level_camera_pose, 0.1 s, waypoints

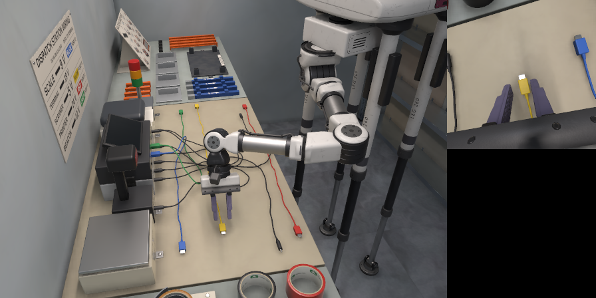R -22 771 762, 5 90 -43, -99 -1 -12, 30. Base. Camera 1649, -1 57 82, 100 2 0
R495693440505590457401499488030 B500500500

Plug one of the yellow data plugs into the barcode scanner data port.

R495699440505590456401499488030
